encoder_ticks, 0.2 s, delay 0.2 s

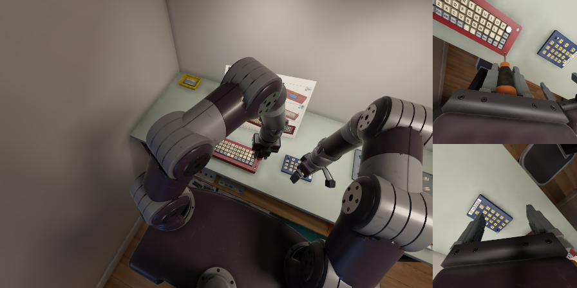R joints -1 41 30 96 1 13 -51, 420 -183 974, -1 0 -100, -78 63 1, 88. L joints -28 30 35 89 0 25 -134, 403 8 1036, 0 0 -100, 30 -95 0, 30. Torso joints 892. Base. Head 24 60. Camera 4 26 1751, 45 20 -87, 41 -91 0
2038,2515,2385,3145,2054,2200,1470,88,1730,2386,2449,3066,2043,2337,523,30,892,0,0,2048,2322,2733

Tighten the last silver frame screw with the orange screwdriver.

2038,2516,2385,3144,2054,2200,1470,88,1731,2386,2448,3064,2045,2341,1129,0,892,0,0,2048,2321,2733
